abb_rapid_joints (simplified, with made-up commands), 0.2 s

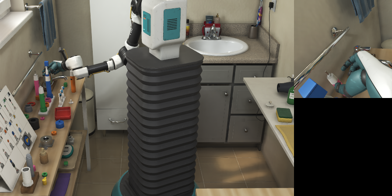R joints 2 19 81 -46 -49 149, 510 -473 152, 86 -14 -50, -17 -99 -1, 21, tips 15 21 124, 15 72 126, 6 43 74, -10 40 66, -21 39 59. Torso joints 426. Base. Camera 896 1701 1040, -39 -81 -44, -90 43 0
MoveAbsJ [2.2,18.5,80.9,-45.8,-48.8,148.9], v10, fine, tool0;
g_MoveTo 21.4;
Set_thumb [15.2,21.3,124.4];
Set_index [15.4,72.0,125.5];
Set_middle [6.3,43.3,74.1];
Set_ring [-9.9,40.0,65.9];
Set_little [-21.1,39.3,59.4];
Set_torso [425.9];
Set_base [0.0,0.0,0.0];

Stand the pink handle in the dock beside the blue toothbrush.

MoveAbsJ [6.5,17.8,74.0,-48.2,-46.2,150.5], v150, fine, tool0;
Set_thumb [15.6,20.9,124.4];
Set_index [15.8,71.8,125.5];
Set_middle [6.3,43.4,74.3];
Set_ring [-10.0,39.9,65.9];
Set_little [-20.8,39.4,59.5];
